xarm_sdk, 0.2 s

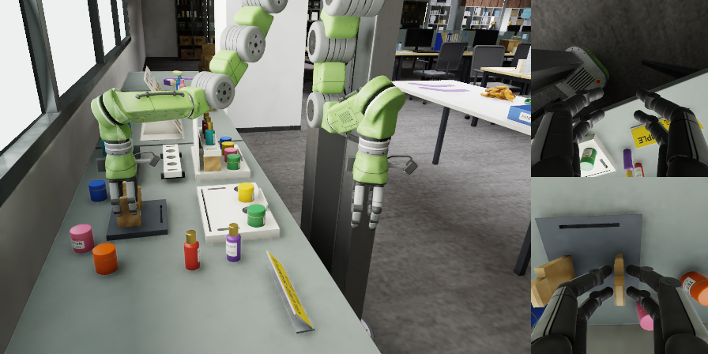R 571 -14 69, -1 0 -100, 27 96 -1, 19, tips 19 -17 147, 18 18 147, -18 18 147, -18 -18 147. L 145 376 130, 0 0 -100, 65 76 0, 45, tips 18 31 146, 18 -30 146, -18 -30 147, -18 31 146. Base. Camera 708 912 536, -46 -79 -39, -87 49 3
right.set_servo_cartesian([570.5, -14.3, 68.8, -179.6, -0.3, 164.3])
right.set_gripper_position(128)
right.move_thumb(18.6, -17.4, 146.8)
right.move_index(18.4, 17.6, 146.7)
right.move_middle(-18.4, 17.8, 146.7)
right.move_ring(-18.4, -17.7, 146.7)
left.set_servo_cartesian([144.7, 376.1, 129.9, 180.0, 0.0, 139.6])
left.set_gripper_position(305)
left.move_thumb(18.3, 30.8, 146.4)
left.move_index(18.4, -30.4, 146.0)
left.move_middle(-18.4, -30.2, 146.6)
left.move_ring(-18.4, 30.5, 146.5)
base.move(0.0, 0.0, 0.0)

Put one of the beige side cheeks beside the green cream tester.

right.set_servo_cartesian([569.7, -15.0, 66.1, -179.7, -0.2, 164.3])
right.set_gripper_position(69)
right.move_thumb(18.6, -12.4, 146.8)
right.move_index(18.4, 12.6, 146.7)
right.move_middle(-18.4, 12.8, 146.7)
right.move_ring(-18.4, -12.7, 146.7)
left.set_servo_cartesian([144.3, 376.1, 130.0, 179.9, -0.1, 139.6])
left.move_thumb(18.4, 30.9, 146.3)
left.move_index(18.4, -30.6, 146.0)
left.move_middle(-18.4, -30.0, 146.5)
left.move_ring(-18.4, 30.7, 146.5)
base.move(0.1, 0.0, 0.0)
